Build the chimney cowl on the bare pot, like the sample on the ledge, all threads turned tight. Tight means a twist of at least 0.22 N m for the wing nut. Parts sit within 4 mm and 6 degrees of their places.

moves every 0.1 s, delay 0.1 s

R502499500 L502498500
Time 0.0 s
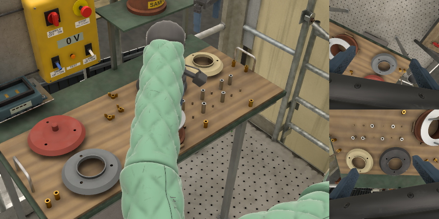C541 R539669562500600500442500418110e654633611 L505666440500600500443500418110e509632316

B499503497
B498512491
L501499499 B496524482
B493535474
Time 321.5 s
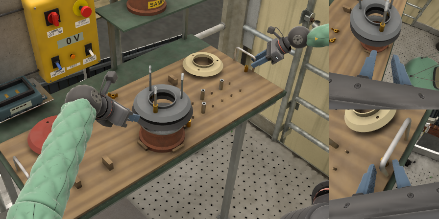C541 R597742610428568514519500598034e746666550 L482693470548568556576500435031e456651313

hold
hold
hold
hold
R502497499
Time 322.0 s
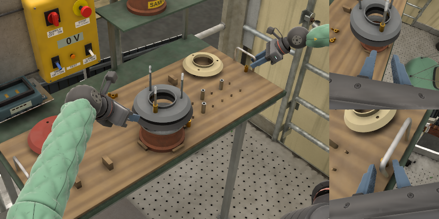C541 R597742610428568514519500598034e746666551 L482693470548568556576500435031e456651313

R503496500
R501498500e495497503
R498500500e491495505
Re491497505
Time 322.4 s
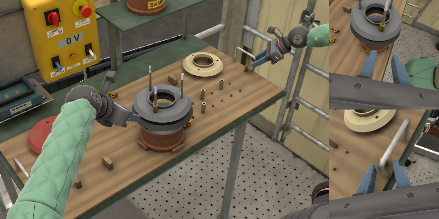C541 R597742610428568514519500598034e746666550 L482693470548568556576500435031e456651313

R499499499
hold
hold
R502497499
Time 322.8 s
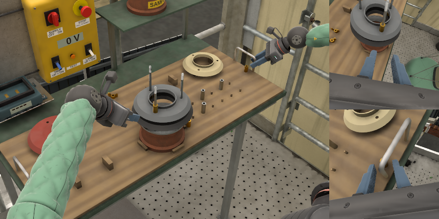C541 R597742610428568514519500598034e745665551 L482693471548568556576500435031e456652313

R503496499
R501497499
R499500499
R498501499
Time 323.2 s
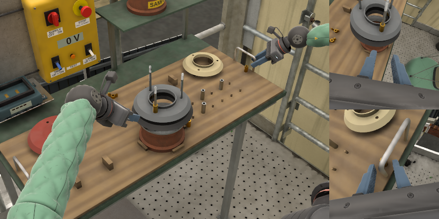C541 R597742610428568514519500598034e746665551 L482693470548568556576500435031e456652313

hold
hold
hold
R502496498
R503495497
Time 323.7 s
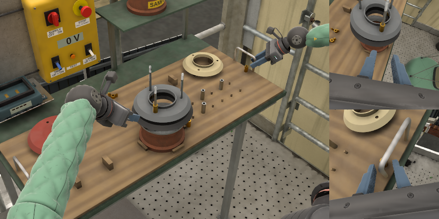C541 R597742610428568514519500598034e745665551 L482693471548568556576500435031e456652313

R501497498
R498500499
R498501499
hold
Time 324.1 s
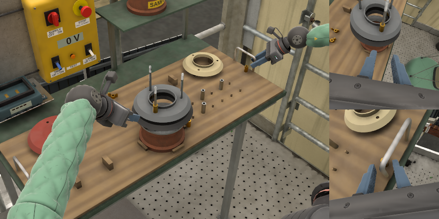C541 R597742610428568514519500598034e746665551 L482693470548568556576500435031e456652313

hold
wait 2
R502496499
R503495499
R501498499
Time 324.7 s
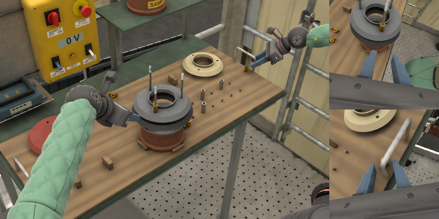C541 R597742610428568514519500598034e746665551 L482693471548568556576500435031e456652313

R498501499
hold
hold
hold
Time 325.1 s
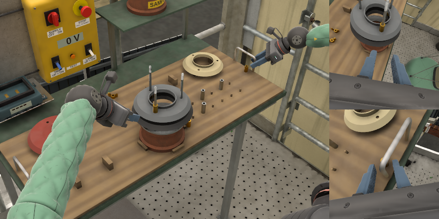C541 R597742610428568514519500598034e746665551 L482693471548568556576500435031e456652313

hold
hold
R502497499
R503496500
R501497500
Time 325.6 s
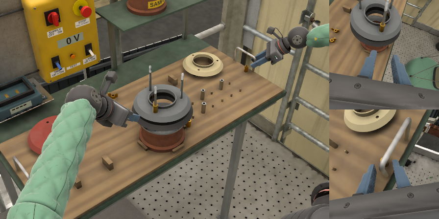C541 R597742610428568514519500598034e746665551 L482693471548568556576500435031e456652313

R498500500
hold
hold
hold
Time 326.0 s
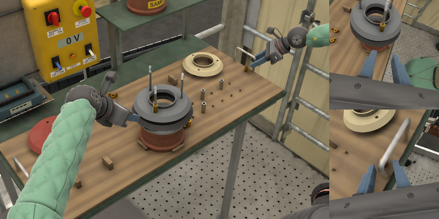C541 R597742611428568514519500598034e745665551 L482693471548568556576500435031e456652313

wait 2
R502497498
R503496498
R501497499
R498500499
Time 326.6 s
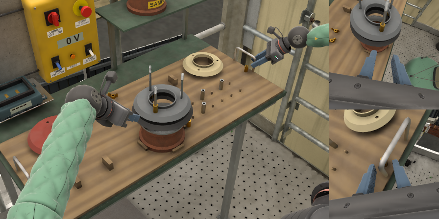C541 R598742610428568514519500598034e746666550 L482693471548568556576500435031e456652313

hold
hold
R500498499
R500498499
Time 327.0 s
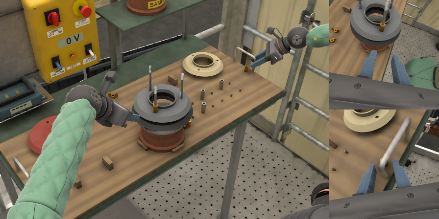C541 R597742610428568514519500598034e746665551 L482693471548568556576500435031e456652313

hold
R502497499
R503496498
R501497498
R498500499
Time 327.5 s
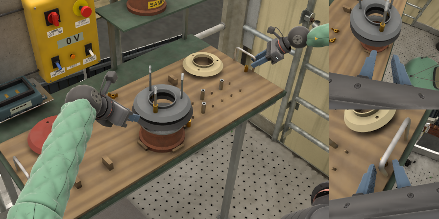C541 R598742610428568514519500598034e746666550 L482693471548568556576500435031e456652313

hold
hold
R500498499
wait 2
R502496499
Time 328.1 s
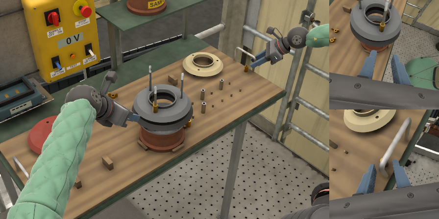C541 R597742610428568514519500598034e746666551 L482693470548568556576500435031e456652313

R503495499
R501498499
R498501499
hold
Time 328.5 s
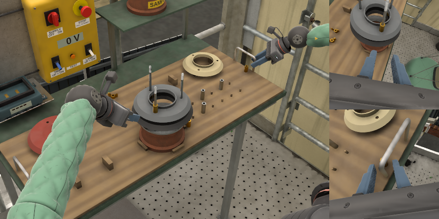C541 R597742610428568514519500598034e746666550 L482693470548568556576500435031e456652313

hold
hold
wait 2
R502497498
R503496498
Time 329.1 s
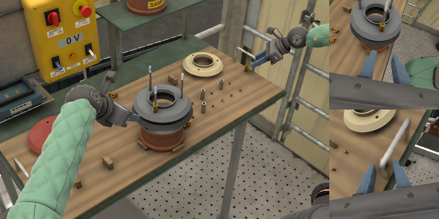C541 R597742610428568514519500598034e746666551 L482693470548568556576500435031e456652313

R501497498
R498500499
hold
hold
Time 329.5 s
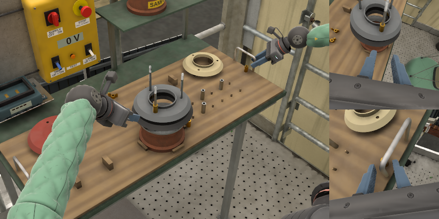C541 R597742610428568514519500598034e746666551 L482693470548568556576500435031e456652313

hold
hold
hold
R502497499
R503496499
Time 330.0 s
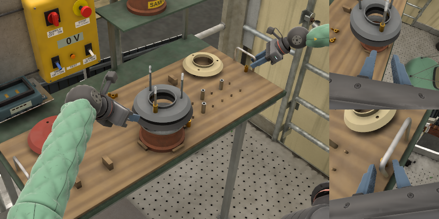C541 R597742610428568514519500598034e746666551 L482693470548568556576500435031e456652313

R501497500
R498500500
hold
R499499499
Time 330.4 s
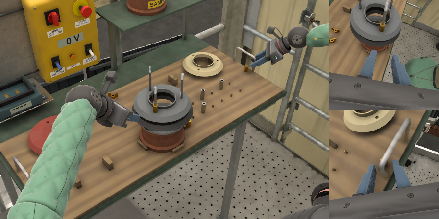C541 R597742610428568514519500598034e746666551 L482693470548568556576500435031e456652313

hold
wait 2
R503497498
R504496498
R502497499
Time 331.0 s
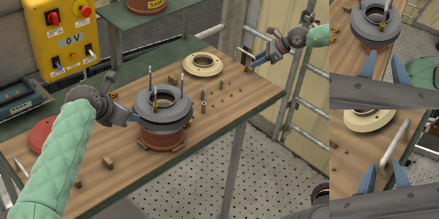C541 R597742610428568514519500598034e746666551 L482693471548568556576500435031e456652313

R498500499
hold
hold
hold
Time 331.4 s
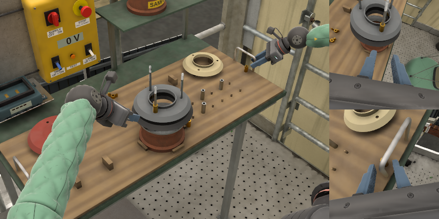C541 R597742610428568514519500598034e746666551 L482693470548568556576500435031e456652313

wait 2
R501497499
R502496498
R500497498
R498500499
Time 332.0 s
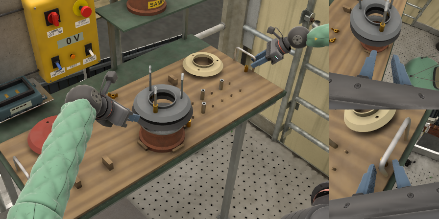C541 R597742610428568514519500598034e746666550 L482693471548568556576500435031e456652313

hold
hold
R500498499
hold
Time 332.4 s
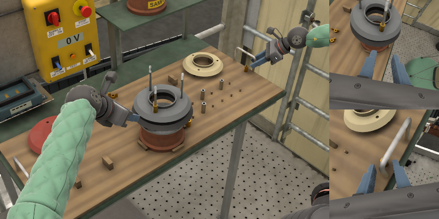C541 R597742610428568514519500598034e746666551 L482693471548568556576500435031e456652313

hold
R502496499
R503495499
R501497499
R498501500
hold
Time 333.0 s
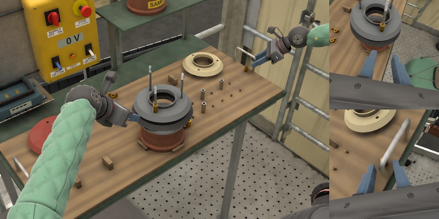C541 R597741610428568514519500598034e746666550 L482693470548568556576500435031e456652313

hold
hold
hold
hold
R502497498
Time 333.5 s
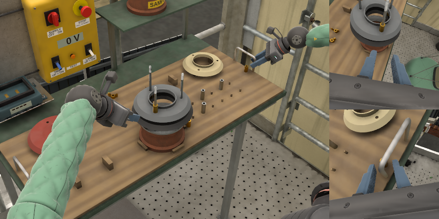C541 R597742610428568514519500598034e746666551 L482693470548568556576500435031e456652313

R503496498
R501497499
R498500499
hold
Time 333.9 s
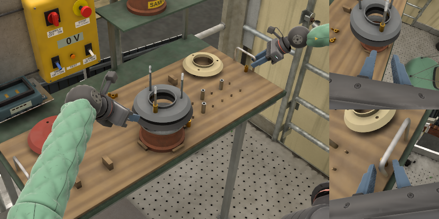C541 R597742610428568514519500598034e746666550 L482693470548568556576500435031e456652313

hold
hold
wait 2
R502497499
R503496498e496495502
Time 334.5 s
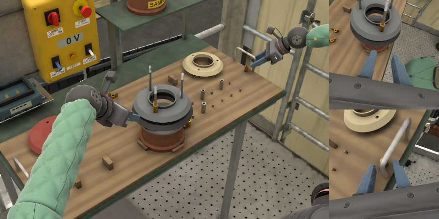C541 R597742610428568514519500598034e746666551 L482693470548568556576500435031e456652313

R501497498e493496504
R497499499
hold
L500499499
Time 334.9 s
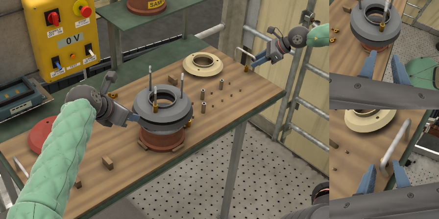C541 R597742610428568514519500598034e746665551 L482693470548568556576500435031e456651313

hold
hold
hold
R502497498
R503496498
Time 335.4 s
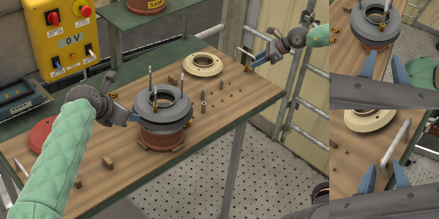C541 R597742610428568514519500598034e745665551 L482693470548568556576500435031e456651313

R501498499
R498500499
R498501499
hold
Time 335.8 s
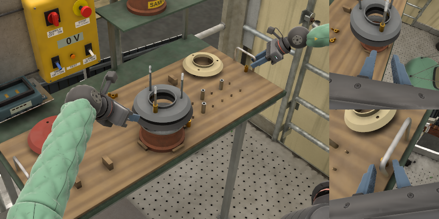C541 R597742610428568514519500598034e746665551 L482693470548568556576500435031e456651313

hold
hold
hold
R502496499
R503495499
